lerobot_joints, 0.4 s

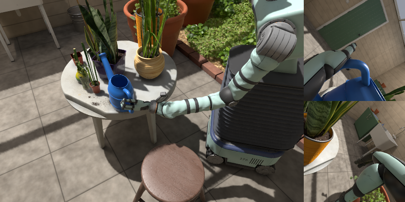R joints 60 100 -14 105 116 -92 58, 561 -394 961, 0 0 -100, 100 0 0, 81, tips 13 -10 103, 18 89 104, 3 90 105. L joints 35 -3 35 78 133 -23 -25, 672 332 686, 84 -46 30, -50 -86 9, 0, tips 54 -81 67, 20 -68 89, 4 -71 93. Torso joints 83. Camera 385 978 1366, 18 -67 -72, -97 -25 -1
{"right_j1.pos": 60.4, "right_j2.pos": 100.2, "right_j3.pos": -13.7, "right_j4.pos": 105.4, "right_j5.pos": 115.8, "right_j6.pos": -92.1, "right_j7.pos": 57.7, "right_grip.pos": 100, "right_thumb_x.pos": 12.6, "right_thumb_y.pos": -10.3, "right_thumb_z.pos": 103.3, "right_index_x.pos": 17.8, "right_index_y.pos": 89.0, "right_index_z.pos": 104.3, "right_middle_x.pos": 3.4, "right_middle_y.pos": 89.6, "right_middle_z.pos": 105.3, "left_j1.pos": 34.8, "left_j2.pos": -3.0, "left_j3.pos": 34.6, "left_j4.pos": 78.5, "left_j5.pos": 133.0, "left_j6.pos": -23.4, "left_j7.pos": -25.2, "left_grip.pos": 0, "left_thumb_x.pos": 53.9, "left_thumb_y.pos": -80.6, "left_thumb_z.pos": 67.1, "left_index_x.pos": 19.7, "left_index_y.pos": -67.7, "left_index_z.pos": 88.6, "left_middle_x.pos": 4.0, "left_middle_y.pos": -70.8, "left_middle_z.pos": 93.2, "t1.pos": 82.9}

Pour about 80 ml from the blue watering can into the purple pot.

{"right_j1.pos": 60.5, "right_j2.pos": 100.3, "right_j3.pos": -13.6, "right_j4.pos": 105.4, "right_j5.pos": 116.0, "right_j6.pos": -92.2, "right_j7.pos": 57.7, "right_grip.pos": 100, "right_thumb_x.pos": 12.6, "right_thumb_y.pos": -10.3, "right_thumb_z.pos": 103.3, "right_index_x.pos": 17.8, "right_index_y.pos": 89.0, "right_index_z.pos": 104.3, "right_middle_x.pos": 3.4, "right_middle_y.pos": 89.6, "right_middle_z.pos": 105.3, "left_j1.pos": 34.9, "left_j2.pos": -2.8, "left_j3.pos": 33.8, "left_j4.pos": 78.4, "left_j5.pos": 133.8, "left_j6.pos": -22.5, "left_j7.pos": -26.3, "left_grip.pos": 0, "left_thumb_x.pos": 53.9, "left_thumb_y.pos": -80.6, "left_thumb_z.pos": 67.1, "left_index_x.pos": 19.8, "left_index_y.pos": -68.4, "left_index_z.pos": 88.8, "left_middle_x.pos": 4.0, "left_middle_y.pos": -70.7, "left_middle_z.pos": 93.2, "t1.pos": 82.2}
